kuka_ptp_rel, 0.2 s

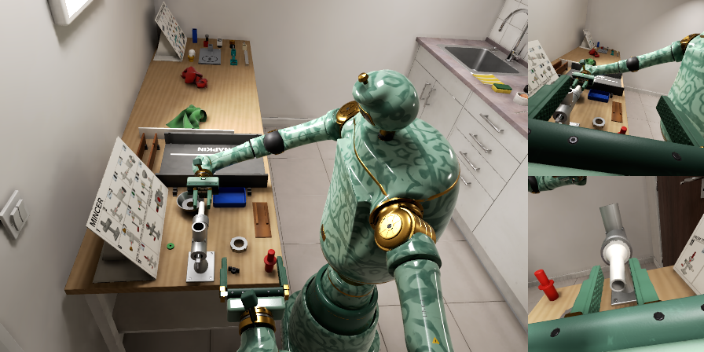R joints 57 25 -58 41 -61 98 -139, 552 -110 941, -6 100 0, 100 6 0, 34. L joints 41 85 -43 105 -26 81 -121, 397 281 1163, 6 -100 0, -100 -6 0, 110. Torso joints 346. Base. Camera 439 743 1811, -8 -76 -65, -100 3 8

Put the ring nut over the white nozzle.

R: PTP_REL {A1 1.56, A2 0.71, A3 -1.29, A4 -5.17, A5 -1.45, A6 6.56, A7 -4.74}
L: PTP_REL {A1 -0.03, A2 0.00, A3 -0.01, A4 -0.10, A5 -0.01, A6 0.14, A7 -0.11}
